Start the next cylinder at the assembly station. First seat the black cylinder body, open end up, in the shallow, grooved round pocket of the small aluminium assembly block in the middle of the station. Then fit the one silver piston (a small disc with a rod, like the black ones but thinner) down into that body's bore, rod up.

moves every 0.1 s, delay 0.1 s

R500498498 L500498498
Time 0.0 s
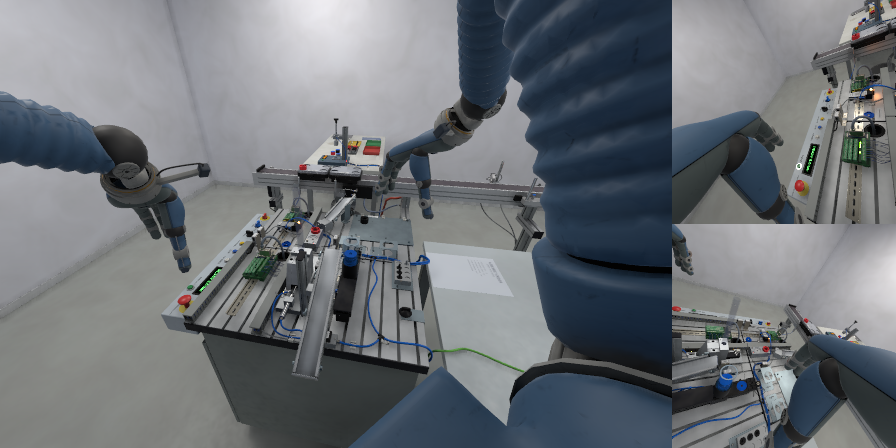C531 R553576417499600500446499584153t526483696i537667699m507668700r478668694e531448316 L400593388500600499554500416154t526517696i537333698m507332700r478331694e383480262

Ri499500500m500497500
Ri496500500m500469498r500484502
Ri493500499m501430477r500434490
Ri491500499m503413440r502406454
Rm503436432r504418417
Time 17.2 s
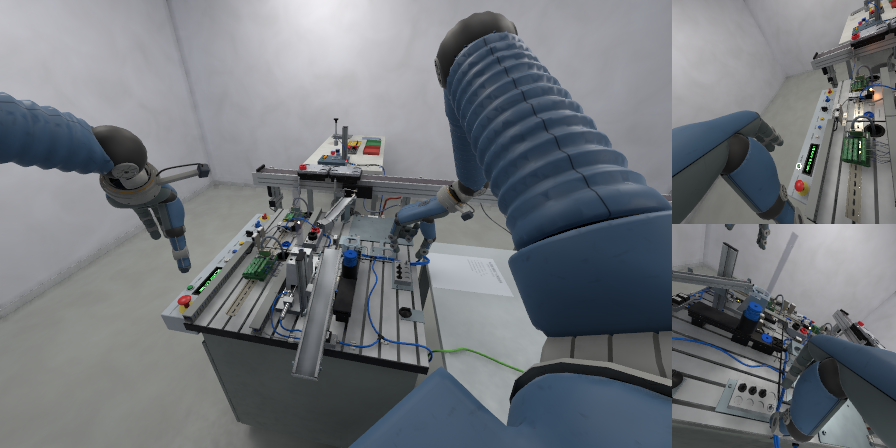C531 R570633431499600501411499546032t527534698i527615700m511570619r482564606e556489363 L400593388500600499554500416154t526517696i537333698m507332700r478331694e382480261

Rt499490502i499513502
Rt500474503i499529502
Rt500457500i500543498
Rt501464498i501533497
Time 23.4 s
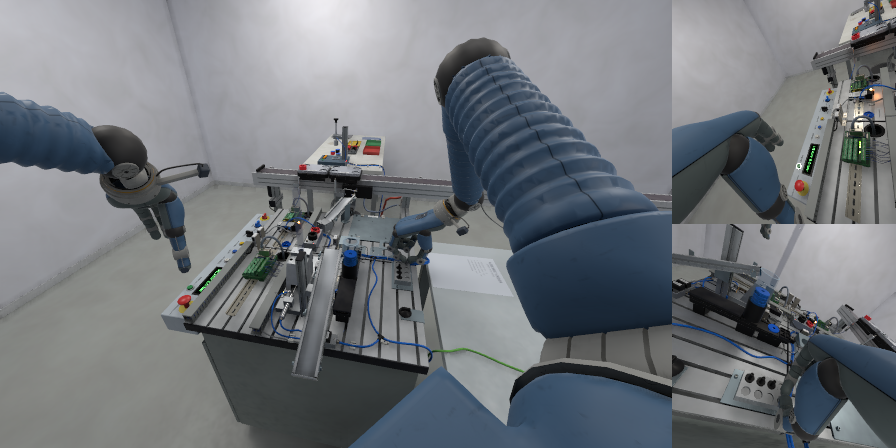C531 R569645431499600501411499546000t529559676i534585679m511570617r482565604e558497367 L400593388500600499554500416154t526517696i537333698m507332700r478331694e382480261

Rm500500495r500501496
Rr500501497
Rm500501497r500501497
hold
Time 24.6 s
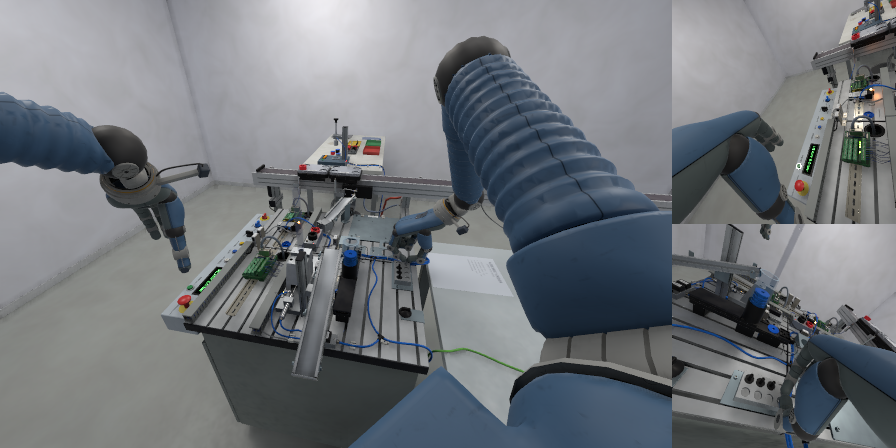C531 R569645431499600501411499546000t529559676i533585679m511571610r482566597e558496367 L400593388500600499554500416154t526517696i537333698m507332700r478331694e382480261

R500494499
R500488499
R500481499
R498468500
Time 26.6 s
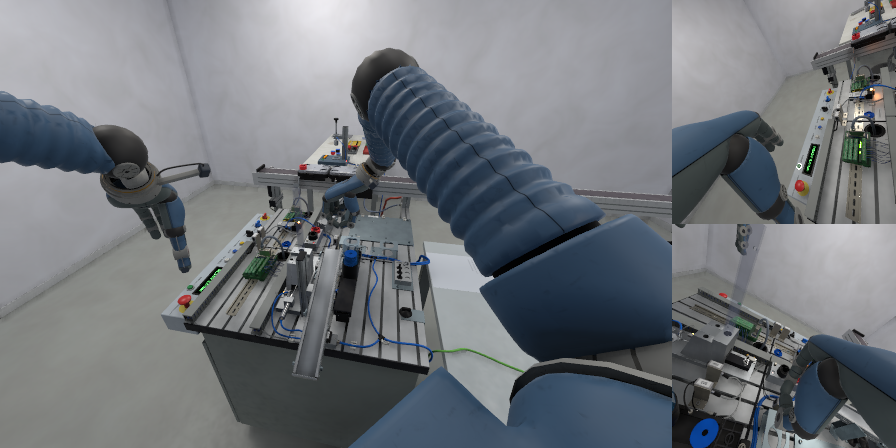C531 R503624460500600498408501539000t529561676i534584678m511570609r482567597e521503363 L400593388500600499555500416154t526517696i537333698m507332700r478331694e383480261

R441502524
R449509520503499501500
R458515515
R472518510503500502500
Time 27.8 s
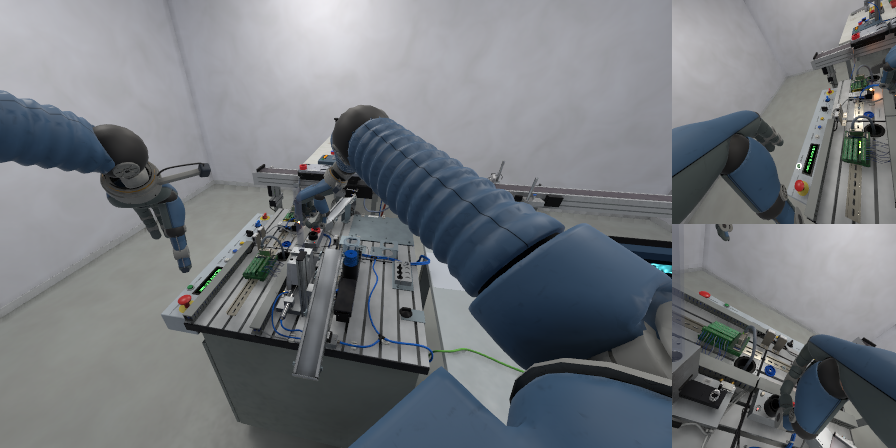C531 R481630470499600500408499538000t529561676i534584678m511570609r482566597e516518365 L400593387500600499554499416154t526517696i537333698m507332700r478331694e383480261

R540476480500503500500t500490501i498514500m500502507r500499509
R554485474500505500500t500492500i498512500r500499508
R561491471499507500500t500495500m500500504
R564496470498508499500
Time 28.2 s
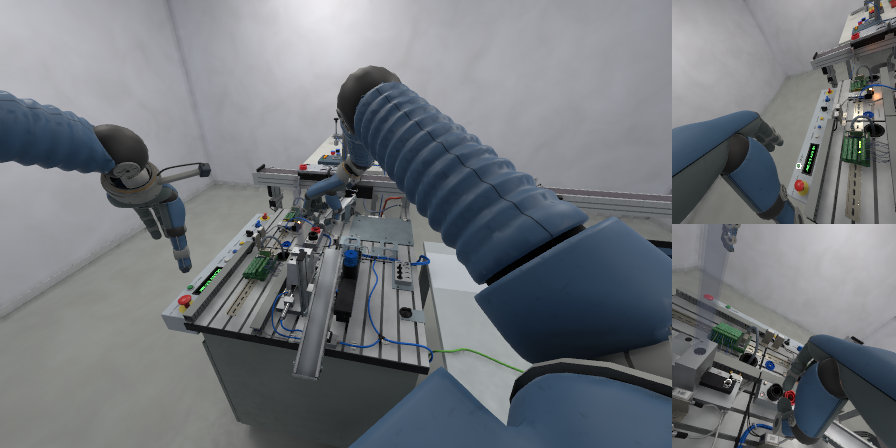C531 R497624463499600502410498543007t529552676i532598678m511572616r482565606e519502361 L401593387500600499554499416154t526517696i537333698m507332700r478331694e384480261

R564498469498509499500m500499502e520477497
R564499470498511499500m500499502
R564500469498511499500
R565499470498512499500m499499502
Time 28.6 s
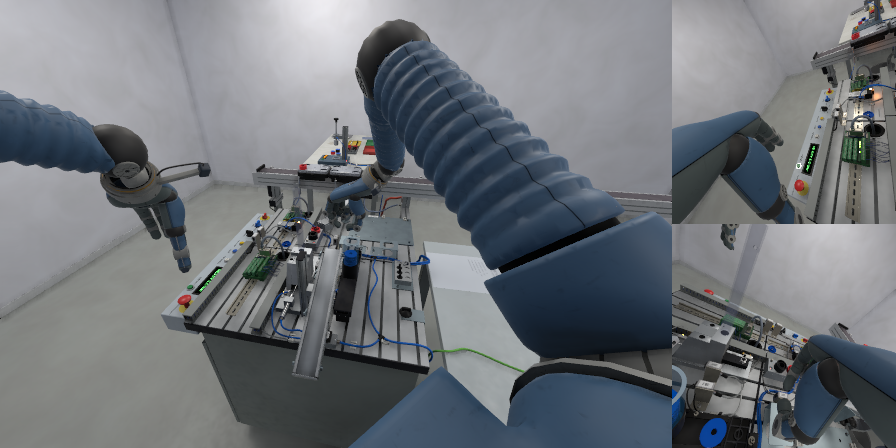C531 R518624452498600503416497554008t529551676i532599678m511571618r482565607e526490358 L400593387500600499554499416154t526517696i537333698m507332700r478331694e383480261

R564499470498512499500
R564498471498512499500
R565499471498512499500
R565499470498511499500
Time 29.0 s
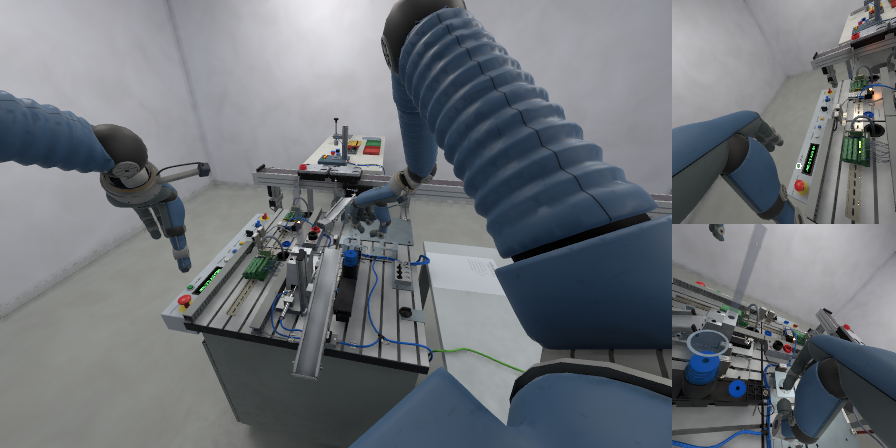C531 R539624442498600503425497566007t529551676i532599678m510570620r482565607e535482356 L400593388500600499554499416154t526517696i537333698m507332700r478331694e383480261

R565502470498510499500
R560511472498509498500
R553523475498508499500e527512514
R539534481498505499500e523522519
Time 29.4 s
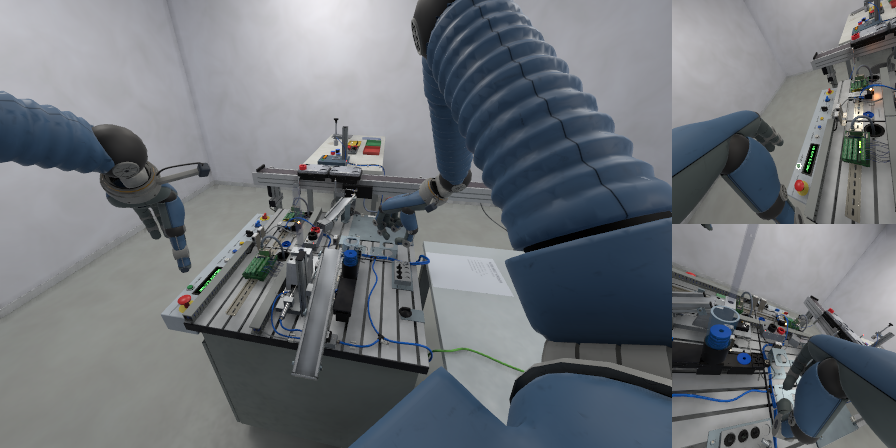C531 R559627432498600502433497574007t529551676i532599678m510570620r482565607e545479356 L400593388500600499554499416154t526517696i537333698m507332700r478331694e383480261

R527539487e519528522
R515535492499501499500
R509527495
R504515497
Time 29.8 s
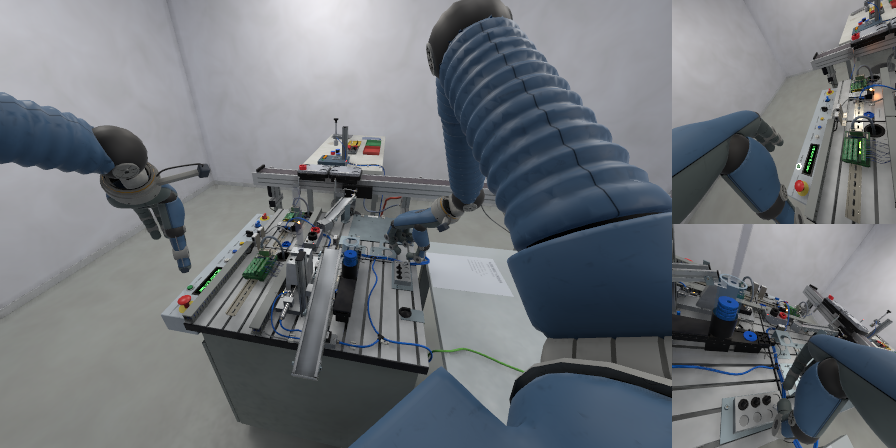C531 R566641429498600501435499576007t529551676i532599678m510570620r482565607e552487362 L400593388500600499554500416154t526517696i537333698m507332700r478331694e382480261

hold
hold
hold
hold
R500499499
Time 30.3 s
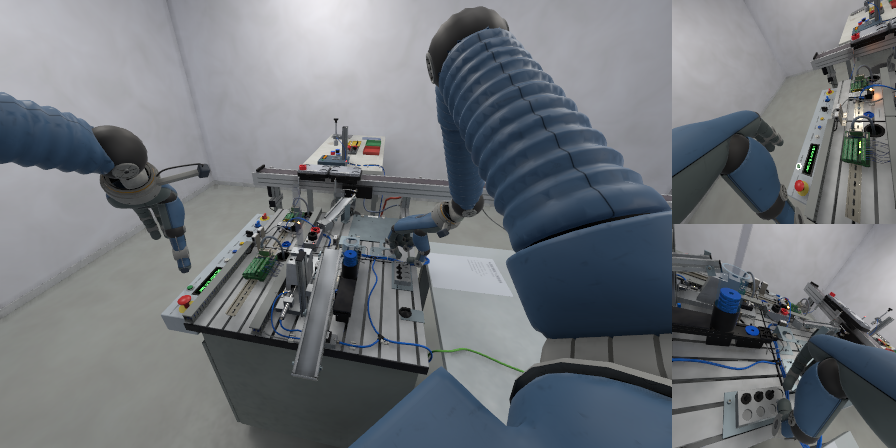C531 R567643429499600501435499576007t529551676i532599678m510570620r482565607e552488363 L400593388500600499554500416154t526517696i537333698m507332700r478331694e382480261

R500501499
R500504500
R500505500
R500505499
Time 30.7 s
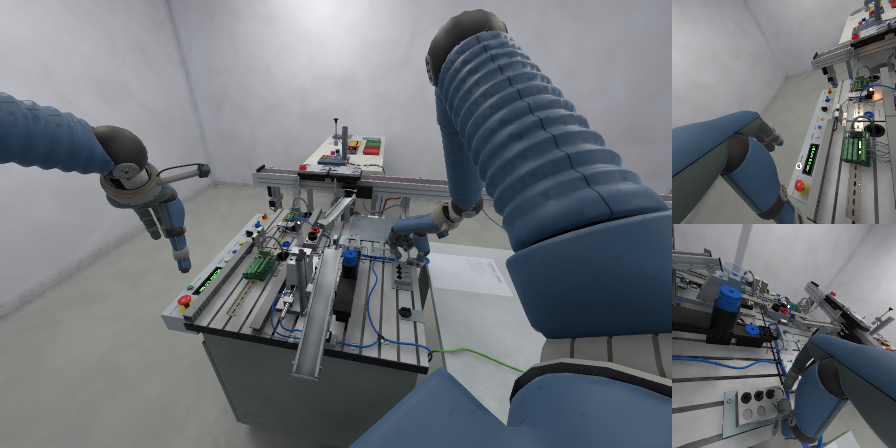C531 R567644429499600501435499576007t529551676i532599678m510570620r482565607e552490363 L400593388500600499555500416154t526517696i537333698m507332700r478331694e382480261

R500504498
R500504498
R500505498
R500505499
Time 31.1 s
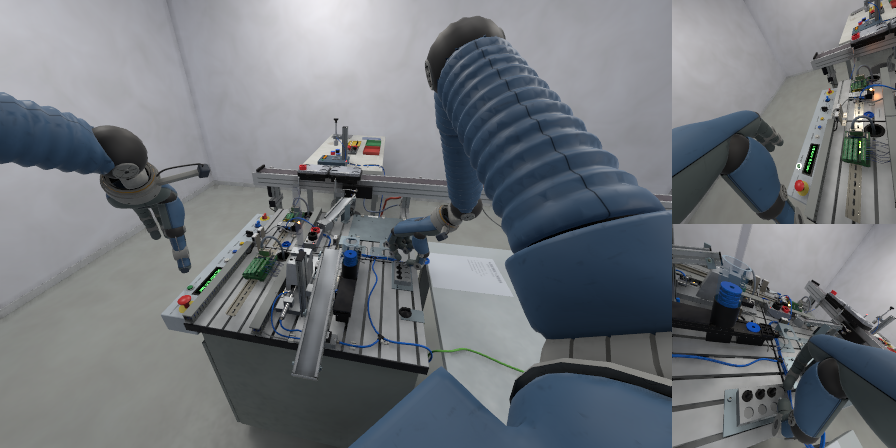C531 R567646429499600501435499576007t529551676i532599678m510570620r482565607e553491364 L400593388500600499555500416154t526517696i537333698m507332700r478331694e382480261

R500504499
R500503499
hold
R500500498
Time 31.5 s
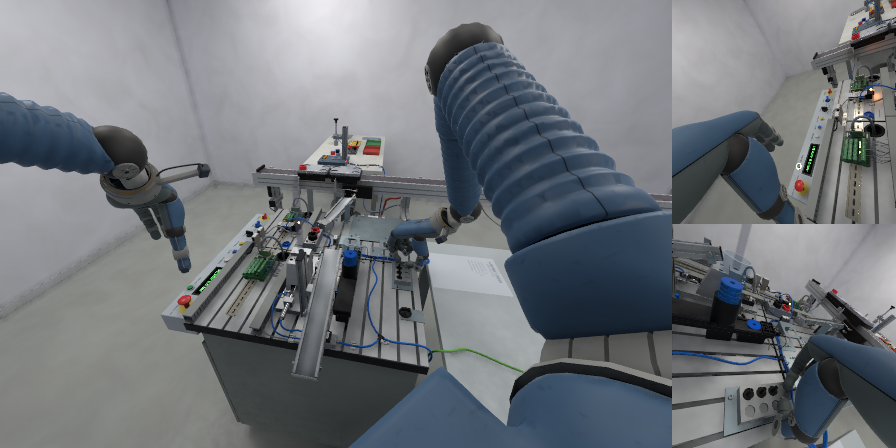C531 R567648429499600501435499576007t529551676i532599678m510570620r482565607e553493365 L400593388500600499554500416154t526517696i537333698m507332700r478331694e382480261

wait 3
Rt500502500i500499500
R499497498t500505500i500496500
hold
Rt500504500i500496500
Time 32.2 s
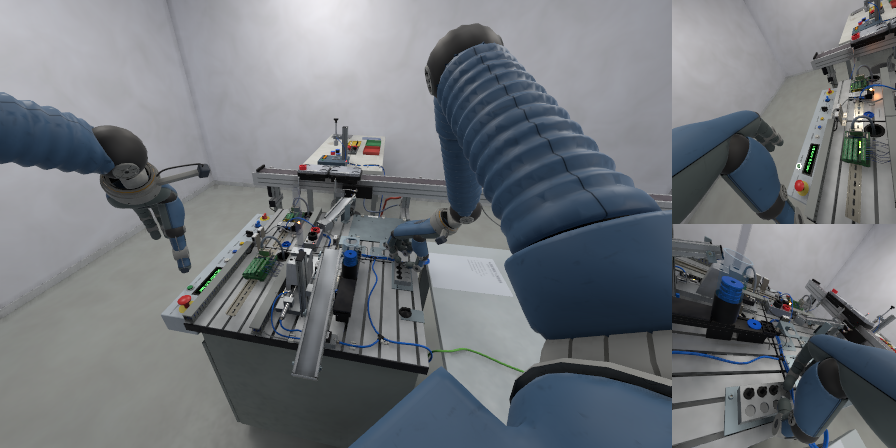C531 R567648429499600501435499576003t529554676i532597678m510570619r482565607e553492365 L400593388500600499555500416154t526517696i537333698m507332700r478331694e382480261

Ri500495500
R500498499t500502500i501495500
Rt500503500i501495500
Rt500503500i501495500
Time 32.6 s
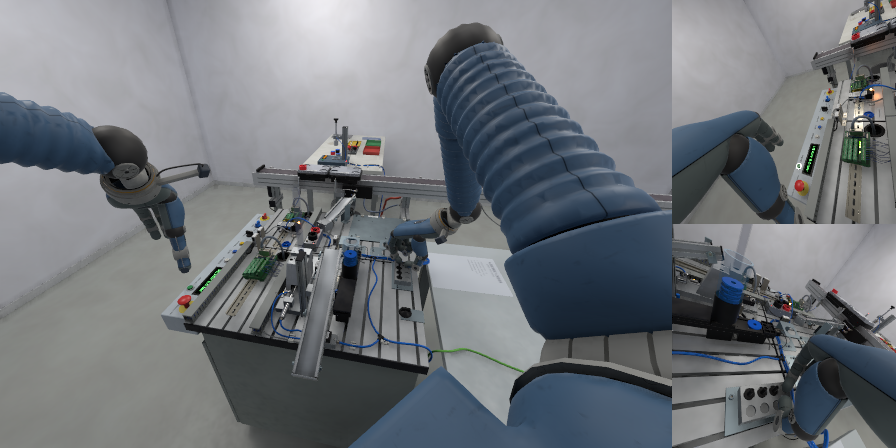C531 R567648429499600501435499576000t529557676i533592679m510570619r482565607e553492365 L400593388500600499555500416154t526517696i537333698m507332700r478331694e382480261

Rt500504500i500495500
Rt500504500i500495500
Rt500499500i500499500
Rt500501499i500498499m500500498r500500498
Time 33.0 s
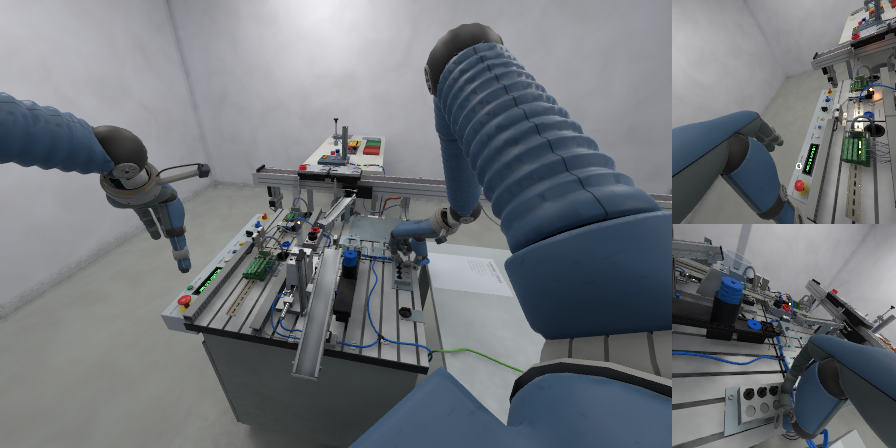C531 R567648429499600501435499576000t530560676i533588679m510570619r482565607e553492365 L400593388500600499554500416154t526517696i537333698m507332700r478331694e382480261

Ri500498498m501499495r500500495
Rt500503499i500497498
Rt500502499i500498499m500500495r500500495
Rm500500495r500500496
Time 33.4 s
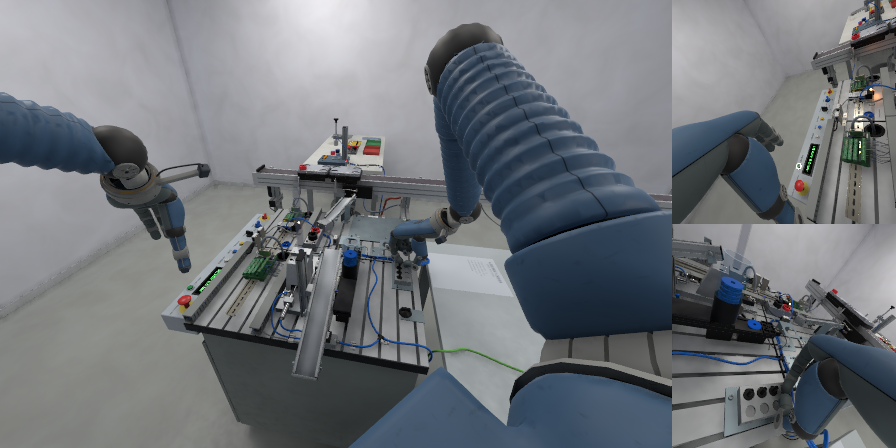C531 R567648429499600501435499576000t530560676i533588679m511569615r482565602e553492365 L400593388500600499554500416154t526517696i537333698m507332700r478331694e382480261

Rr500501496
Rm500501497
Ri500497499m500501497r500502498
Rm500501497r500501498
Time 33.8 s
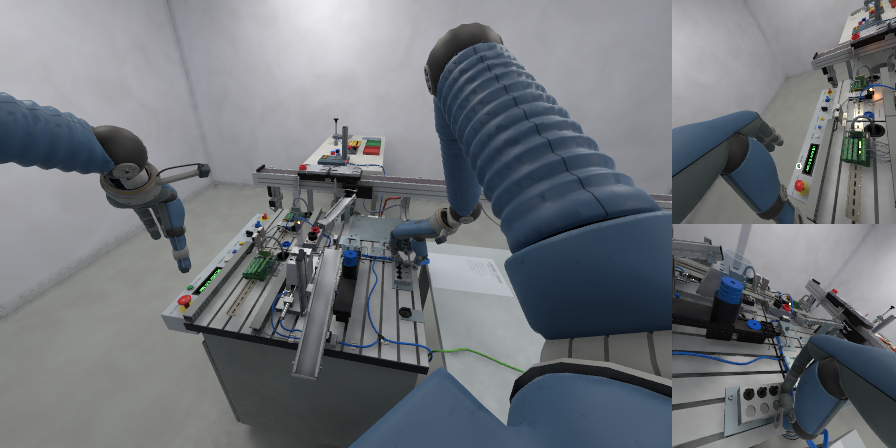C531 R567648429499600501435499576000t530561675i533588679m511570610r482566598e553492365 L400593388500600499554500416154t526517696i537333698m507332700r478331694e382480261

Rt500501500
R500497498
Rt500501500
R500496498t500502499i501496498m500500499r500501499
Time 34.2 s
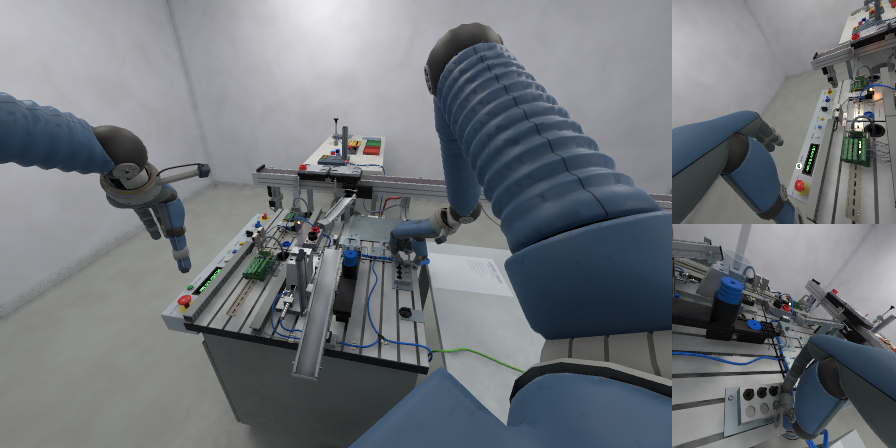C531 R567648429499600501435499576000t530561675i533587679m511570608r482566596e553492365 L400593388500600499554500416154t526517696i537333698m507332700r478331694e382480261

R500495498m500501498r500501498
R500493498m500501497r500501497
R500492499t500502500
R499491499t500501500i500499500m500500501r500500501
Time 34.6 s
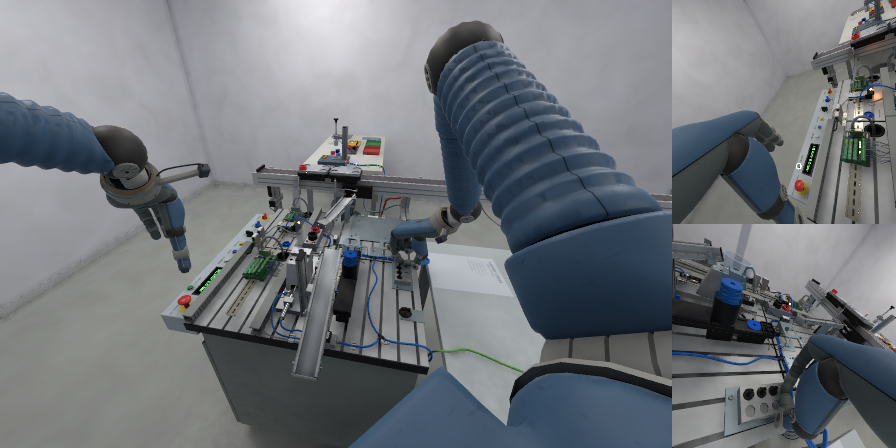C531 R567647429499600501435499576000t529561675i534586678m511571605r482568594e553491364 L400593388500600499554500416154t526517696i537333698m507332700r478331694e382480261

R499490499m500499503r500499502
R499488499m500499504r500499503
R500487499t500502499r500499502
R500486499
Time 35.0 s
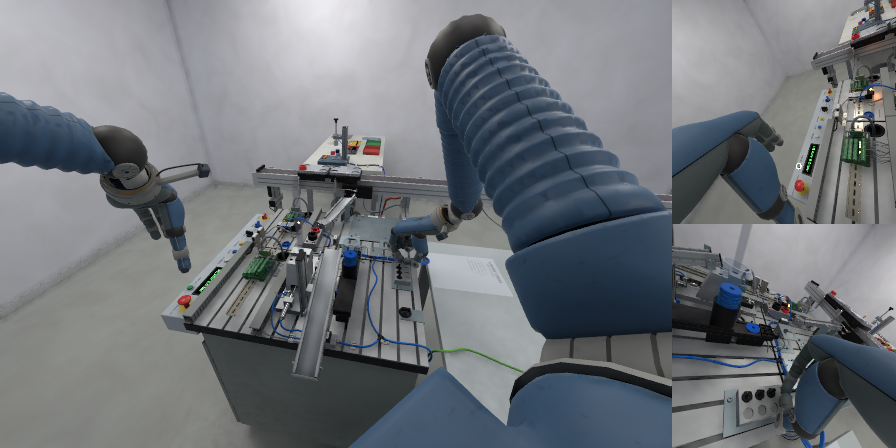C531 R567644429499600501435499576000t529561676i534586679m511570608r482567596e552489363 L400593388500600499555499416154t526517696i537333698m507332700r478331694e382480261

R500488499
R500492499
hold
hold
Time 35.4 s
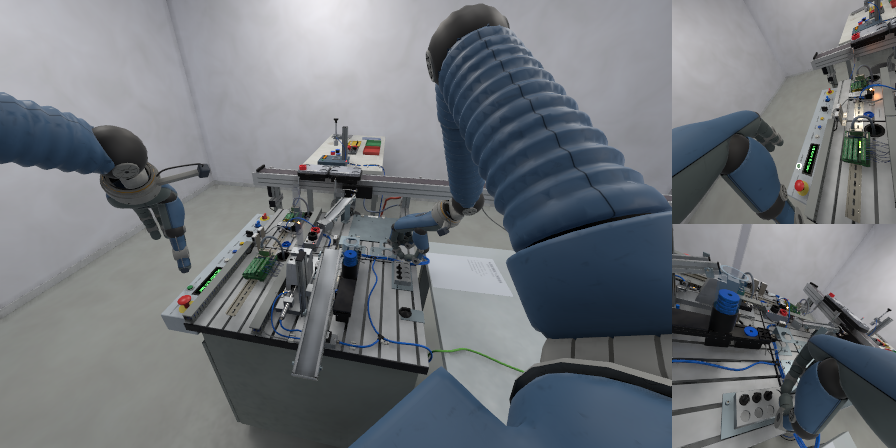C531 R567641429499600501435499576000t529561676i534586679m511570609r482566596e552487362 L400593388500600499555499416154t526517696i537333698m507332700r478331694e382480261

hold
hold
R499488498
R498478499
R494464501500501501500
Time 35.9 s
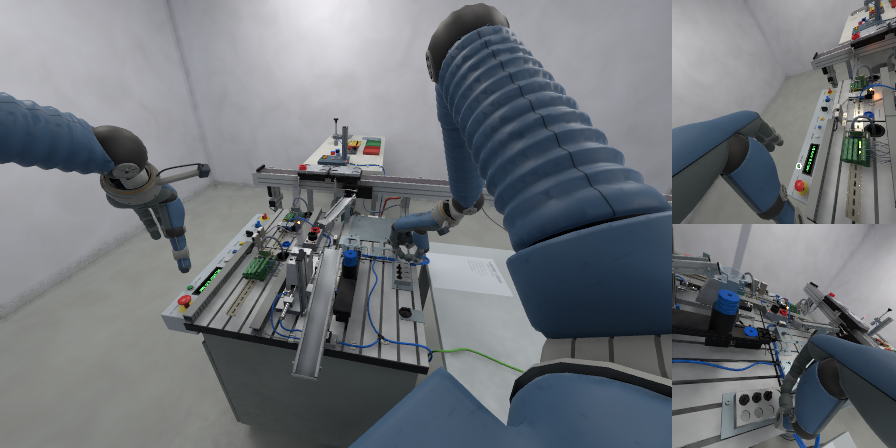C531 R567640429499600501435499576000t529561676i534586679m511570609r482566596e551486361 L400594388500600499554499416154t526517696i537333698m507332700r478331694e382480261

R488457504498502502500
R476460510496502505500
R464469515494503508500
R456483520493504511500t501502499i500498499
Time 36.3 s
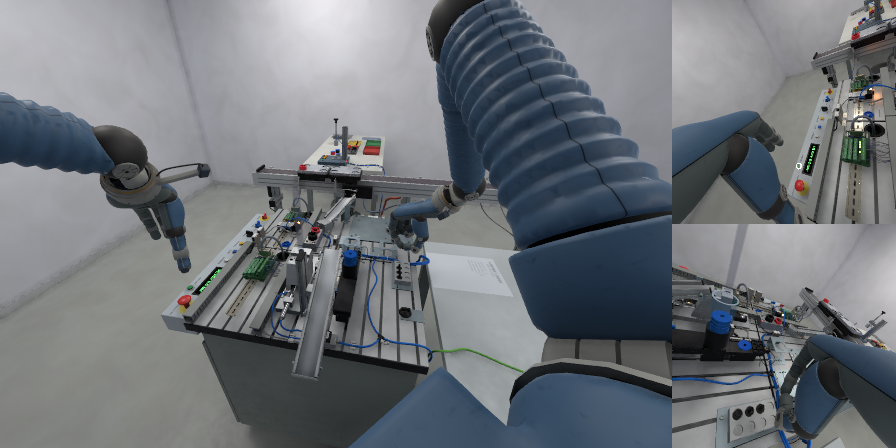C531 R562627432495600499436498577000t529561676i534586679m511570609r482566596e547479357 L400593388500600499555499416154t526517696i537333698m507332700r478331694e382480261

R452493522492506513500m500500499
R452498522492507515500t501503499i500497499m500500498r500501498
R451499522492507516500m500501497
R452499522491508517500m500501497r500501497
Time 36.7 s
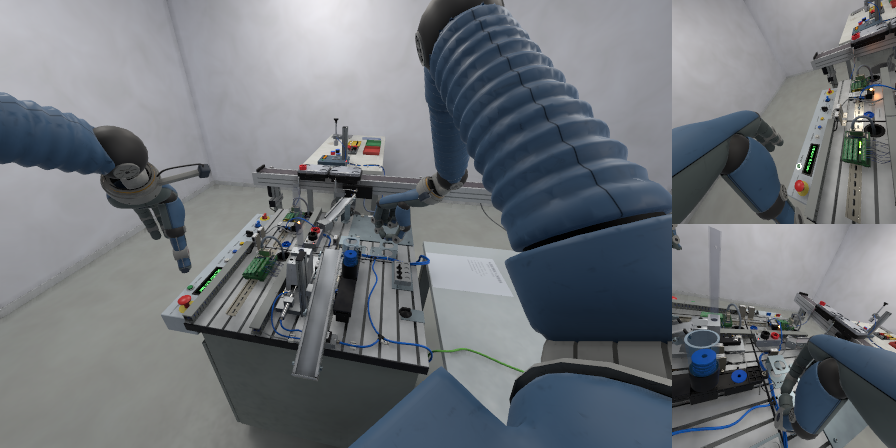C531 R545625439480597489442497581000t529561676i533586679m511570607r482567595e546485360 L400594388500600499555500416154t526517696i537333698m507332700r478331694e383480261

R451498522491508518500
R452499521491509519500m500500498
R452500520492509519500
R452500520492509519500
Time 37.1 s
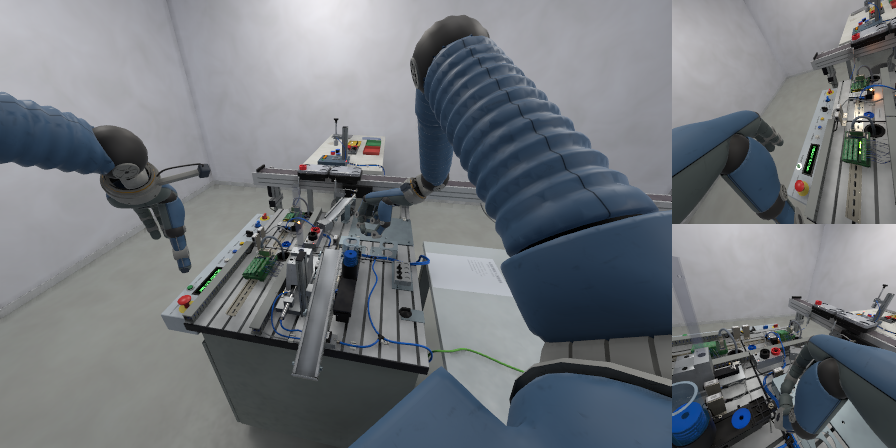C531 R528625447460589480450497587000t529561676i533586679m511571605r482567593e547494365 L400593388500600500555500416154t526517696i537333698m507332700r478331694e383480261

R451501521492509519500
R451501521491509518500
R451501521492509518500
R451501521492509517500
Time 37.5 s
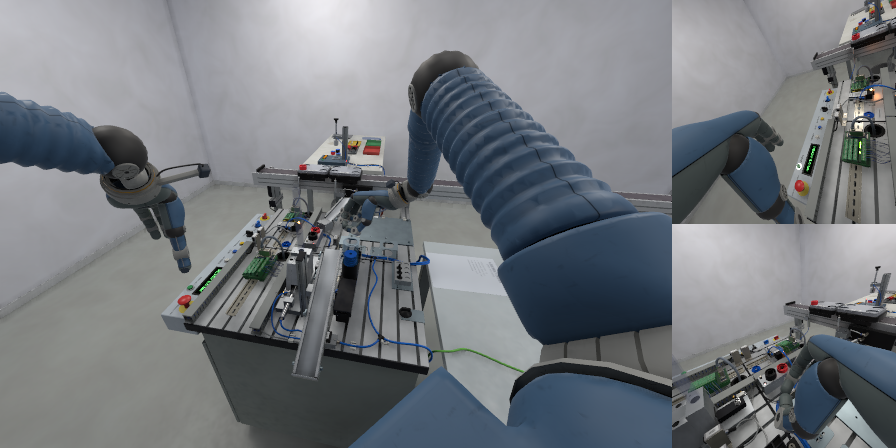C531 R510625455440576475459497591000t529561676i533586679m511571604r482567593e548505370 L400593388500600500555500416154t526517696i537333698m507332700r478331694e383480261

R450501520493508516500e499541513
R450503521494507514500e496542511
R451506520495507512500
R456513518497506508500
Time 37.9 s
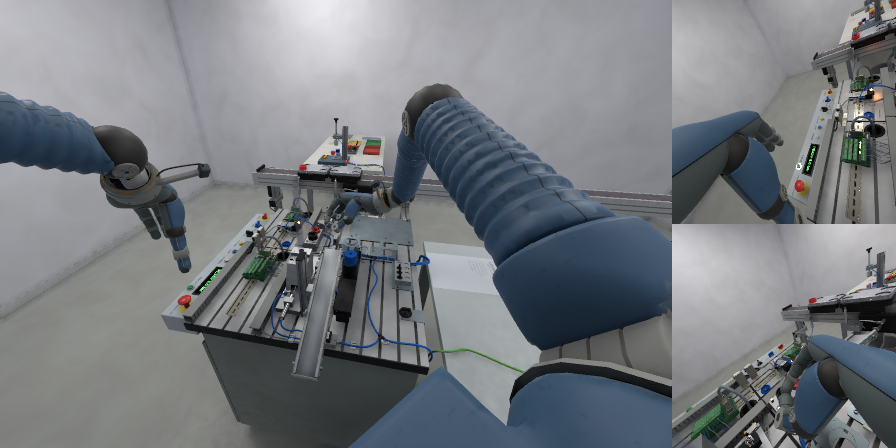C531 R492626462426562473465500594000t529561676i533586679m511571604r482567593e548517374 L400593387500600500554500416154t526517696i537333698m507332700r478331694e383480261

R462519514499505506500
R473522509
R483520505
R492513502
